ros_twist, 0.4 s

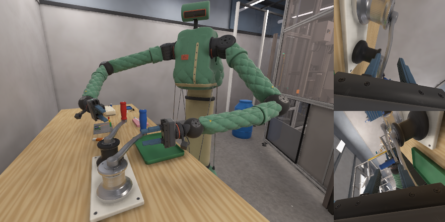R 843 -172 189, 22 96 -16, -23 -11 -97, 42. L 878 107 148, 73 -68 -8, 12 2 99, 42. Camera 1308 455 394, -84 -48 -25, -50 87 0

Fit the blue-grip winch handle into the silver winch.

right_twist: {linear: {x: 0.000, y: 0.001, z: 0.000}, angular: {x: 0.00, y: 0.00, z: 0.00}}
right_gripper: {position: 0.042}
left_twist: {linear: {x: -0.090, y: 0.084, z: 0.075}, angular: {x: 0.00, y: 0.00, z: 0.00}}
left_gripper: {position: 0.042}
